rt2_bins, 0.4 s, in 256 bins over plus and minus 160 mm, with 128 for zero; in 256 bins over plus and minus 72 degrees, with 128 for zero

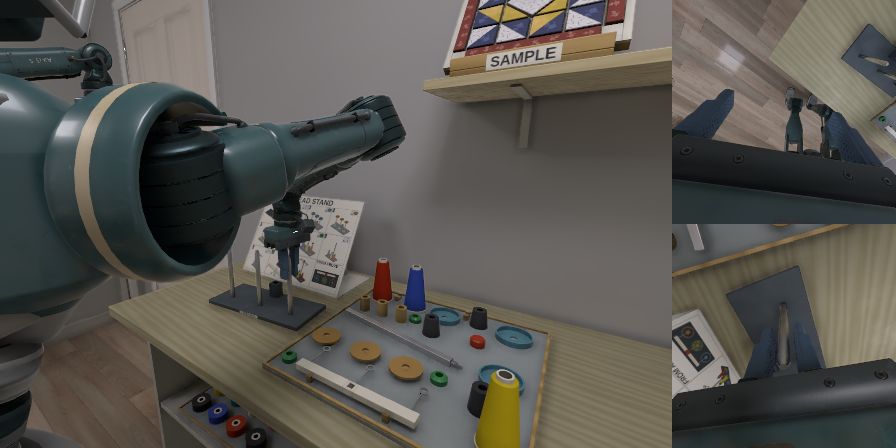R 491 -165 928, 1 1 -100, -90 43 0, 22. L 494 308 1231, 0 0 -100, 0 -100 0, 110. Base. Camera -224 -430 1217, 96 20 -22, 20 -98 -1

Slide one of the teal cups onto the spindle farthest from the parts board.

0 118 96 136 122 128 132 204 128 128 128 128 128 128 0 128 128 128
